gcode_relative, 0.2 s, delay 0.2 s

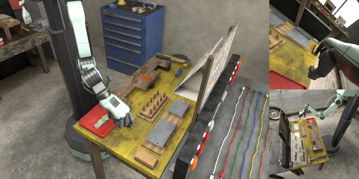R 684 -105 925, -1 0 -100, 94 34 -1, 36, tips 19 19 136, 21 94 137, 8 53 90, -13 48 79. Base. Camera 1221 -414 1628, -63 46 -63, 60 80 -1

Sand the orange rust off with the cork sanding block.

G91 G1 X23.1 Y2.0 Z-0.6 A0.7 B-0.6 C-5.0 S43.7
M100 (thumb) 2.0 -2.5 5.4
M100 (index) 0.6 -0.8 3.9
